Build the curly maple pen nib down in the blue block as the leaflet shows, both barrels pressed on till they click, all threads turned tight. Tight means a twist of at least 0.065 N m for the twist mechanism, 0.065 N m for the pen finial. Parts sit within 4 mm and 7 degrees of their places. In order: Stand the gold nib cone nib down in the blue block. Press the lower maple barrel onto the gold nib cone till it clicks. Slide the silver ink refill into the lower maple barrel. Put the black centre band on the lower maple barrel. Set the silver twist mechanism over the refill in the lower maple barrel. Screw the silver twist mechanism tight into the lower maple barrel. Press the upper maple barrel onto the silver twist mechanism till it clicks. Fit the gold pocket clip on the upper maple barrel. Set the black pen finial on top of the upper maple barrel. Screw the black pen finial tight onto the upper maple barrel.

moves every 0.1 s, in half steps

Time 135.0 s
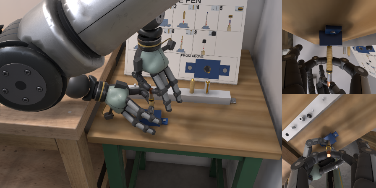C537 R506617405502600501573499431005t500487629i523579645m500510631r477577645e534506349 L506632407592538500503491600008t500515629i523423645m500490630r477423645e366585404

R498498499502572501500
R498498499502554501500
hold
hold
Lt500484489
hold
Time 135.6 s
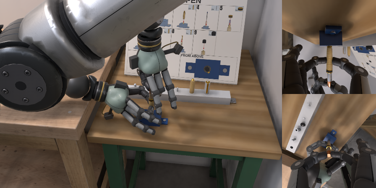C537 R506617405502600501548500412005t500487629i523579645m500510631r477577645e535508348 L506632407592538500503491600008t500515629i523423645m500489630r477423645e365585404

hold
R498498499500540500500
R498498499502572501500
R498498499502552501500
hold
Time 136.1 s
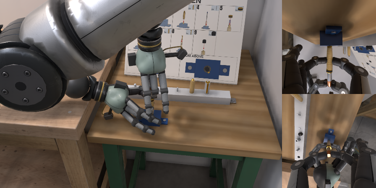C537 R506617405502600501515501401005t500487629i523579645m500510631r477577645e536509348 L506632406592539500503491600008t500515629i523423645m500489630r477423645e365585404

hold
hold
Rt500509495m500484490
Rt500500499m500499500
Rt500499500m500500501
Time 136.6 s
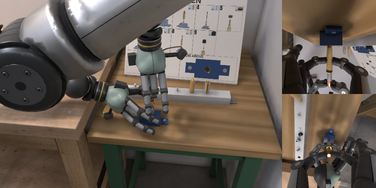C537 R506617405502600501515501401007t500487629i523579645m500511631r477577645e536509348 L506632407592538500503491600008t500515629i523423645m500490630r477423645e365585404

Rm500501500
Rt500499500
Rt500499500m500501499
Rt500495500i500502499m500505500r500502499 Lm500528476
Rt500493500i500512493m500507499r500512493
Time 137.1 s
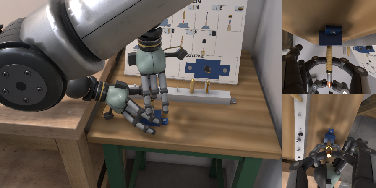C537 R506617405502600501515501401014t500483629i523580644m500514631r477578645e536510348 L506632407592538501503491600007t500514628i523423645m500489630r477423645e366585404

Ri500514492m500505499r500514492
R498498499t500498500i500513491r500518489
Ri500512491r500514491
Rt500501500i500510492r500510493
R498498499500482500500m500499500r500505496e495492506
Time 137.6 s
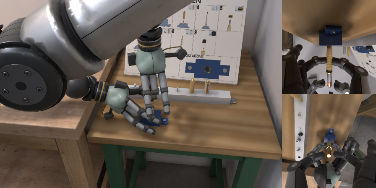C537 R505617405502600502517501401020t500480629i523600631m500518630r477601631e536510348 L506632407592538501503491600007t500514628i523423645m500489630r477423645e365585404

R499498498499448498500i500504497r500503498
R499498496499426498500
R499498496498420499500
R499498498498418499500r500501499
R499498498500418500500
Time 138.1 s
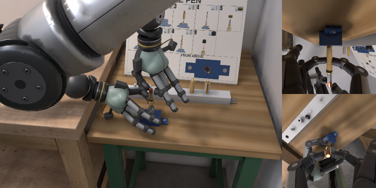C537 R506617405502600501577499436019t500480629i523603629m500517630r477601631e534506349 L506632407592538501503491600007t500514628i523423645m500489630r477423645e366585404

R499498498500418500500
R499498498499418498500
R499498498499438498500
R498498499500470500500
R498498499500492500500
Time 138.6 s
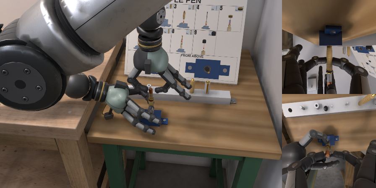C537 R506617405502600502599498484019t500480629i523603629m500517630r477601631e533504349 L506632407592538501503491600007t500514628i523423645m500489630r477423645e366585404

hold
hold
Rt500503500m500497500
Rt500505500m500496500
Rm500496500
Rt500501500m500496500
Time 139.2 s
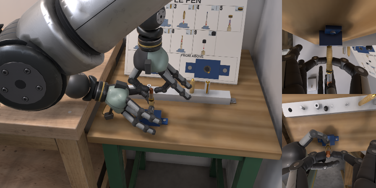C537 R506617405502600502599498484012t500484629i523603629m500513630r477601631e533504349 L506632407592538501503491600007t500514628i523423645m500489630r477423645e366585404

Rt500498500m500496500
Rm500496500
Rm500496500
Rm500496500
Rt500501500m500499500
Rt500508496i500498501m500490494r500499500
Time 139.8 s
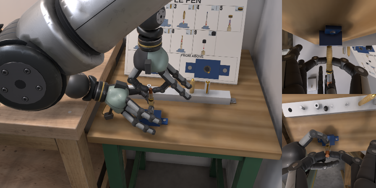C537 R506617405502600502599498484009t500482629i523603629m500509631r477601631e533504349 L506632407592538501503491600007t500514628i523423645m500489630r477423645e365585404

Rt500515492i500496504m500481486r500497502
Rt500519488i500494505m500475479r500494504
R497498497500516500500i500494505r500495504
R497498497500546500500t500518488i500494505m500473478r500497502
R497498497502566501500i500494505r500498501
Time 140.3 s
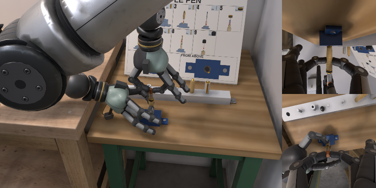C537 R506617405503600501595498468006t500485628i523595635m500508630r477591639e533505349 L506632407592538501503491600007t500514628i523423645m500489630r477423645e366585404

R497498497502572501500i500493505r500499501
R497498497501556502500e501504502
R496498499500528500500
R498498499500508500500
Rt500517489i500498501r500501499
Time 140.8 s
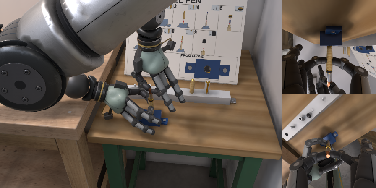C537 R506617405502600501575499434005t500485628i523589640m500508630r477588641e534506348 L506632406592538500503491600008t500515629i523423645m500489630r477423645e365585404

hold
R498498499500504500500i500498501
R496498499500536500500i500497502m500472477
R495498497502568501500
R495498497502552501500
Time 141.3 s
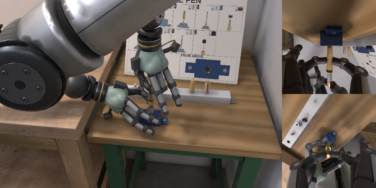C537 R506617405502600501555500417005t500486628i523585642m500509631r477585643e535507348 L505632406592539500504491600008t500515629i523423645m500489630r477423645e365585404

R498500499
R498500501500504500500i500501499m500472476 Lt500483489m500528478
hold
R498500499500506500500
R498500499502536501500i500498501
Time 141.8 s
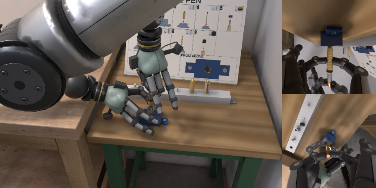C537 R506617405503600501547500412005t500486628i523585642m500509631r477585643e535507348 L505632406592539500504491600008t500515629i523423645m500490629r477423645e365585404

R496500499502566501500
R496500499501554502500
R496500499500522500500
Ri500498501
hold
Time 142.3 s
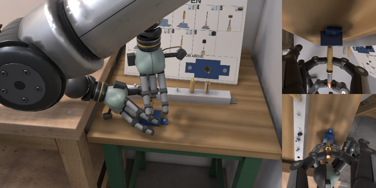C537 R505617405503600501515500401005t500486629i523583643m500508631r477585643e536509348 L505632406592539500504491600008t500515629i523423645m500490629r477423645e365585405

Rt500514491m500476481r500504498
Rt500506497i500501500m500490494r500501499
Rt500499500m500499500r500499500 Lt500482487m500528479
Rm500501500
Rt500499500
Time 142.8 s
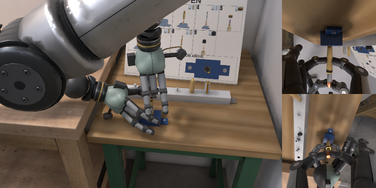C537 R505617405503600501515501401007t500485629i523583643m500509631r477584642e536509348 L505632406592539500503491600008t500514628i523423645m500489630r477423645e365585404

Rt500498500m500501500r500501500
R498498499t500497500i500502498m500503500r500503499 Lt500484489m500528477
Rt500493500i500506496m500508499r500506496
Rt500491501i500509494m500512499r500508494
Ri500512492r500512491
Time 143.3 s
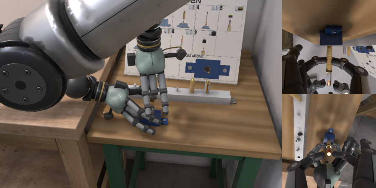C537 R505617405502600501515501401021t500479629i523588640m500518631r477588641e536509348 L506632406592538501503491600007t500514628i523423645m500489631r477423645e365585404

Rt500497500i500511492m500505500r500512491
Ri500510492m500501500r500509493
R499496498i500507494r500504497
R499476498500494500500r500504497
R502454501500486500500r500504496
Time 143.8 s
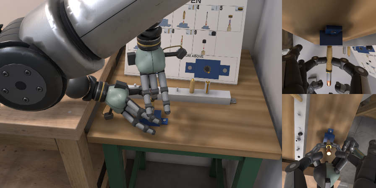C537 R505615405502600501517501401029t500476629i523601630m500522631r477598633e535508347 L506632406592538501503491600007t500514628i523423645m500489631r477423645e365585404

R525456520500478500500i500501499r500504496
R555472542501472502500
R574490557501470502500r500502498 Lt500485490m500529476
R581500561500470500500
R581504559500472500500
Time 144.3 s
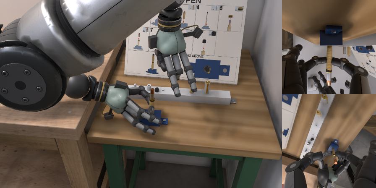C537 R521609417501600501541501409029t500476629i523602629m500522631r477597634e533505349 L506632406592538501503491600007t500514628i523423645m500489631r477423645e365585404

R581506559500472500500r500502498
R570520552499472498500
R559536545501474498500
R541540532502478499500
R524536518502486499500r500505496
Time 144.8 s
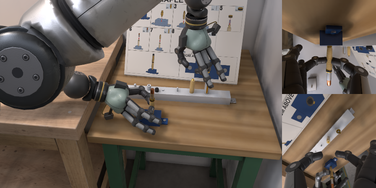C537 R539616430500600500562500422029t500476629i523602629m500522631r477595636e531508363 L506632406592538501503491600007t500514628i523423645m500489631r477423645e365585404

R511520507502492499500
R500504500
Rr500504496
Rr500503497
R499500498r500503497
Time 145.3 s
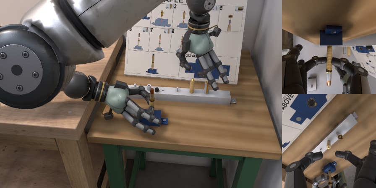C537 R540619432500600501565501424029t500476629i523602629m500522631r477599632e531509365 L506632406592538501503491600007t500514628i523423645m500489631r477423645e365585404

R499516498r500503498
R499532498
R499540498r500503497
R498538499
R498524499
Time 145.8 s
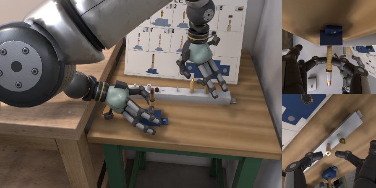C537 R540628432500600501565500424029t500476629i523602629m500522631r477602630e532514367 L506632406592538501503491600007t500514628i523423645m500489631r477423645e365585404

hold
hold
Lt500485491m500529475
Rt500501500m500499500
Rt500505500m500495500
